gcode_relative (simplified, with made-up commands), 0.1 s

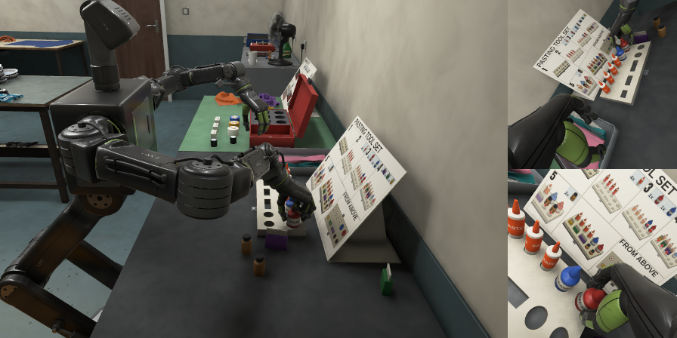R 516 -84 59, -3 2 -100, 98 20 -2, 37, tips 15 23 124, 24 74 126, 6 74 125, -10 43 56, -22 42 51. L 412 310 174, 1 0 -100, -78 63 -1, 43, tips 15 -17 124, 23 -76 126, 7 -76 126, -10 -40 66, -21 -39 60. Base. Camera 377 -928 620, 3 90 -44, 100 -2 2

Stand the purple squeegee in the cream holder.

T1 G91 G1 X0.0 Y0.0 Z0.0 A0.0 B0.0 C0.0 S40.0
T1 M100 (ring) 0.5 -0.6 1.5
T1 M100 (little) -0.7 0.8 2.3
T2 G91 G1 X0.0 Y0.0 Z0.0 A0.0 B0.0 C0.0 S43.8
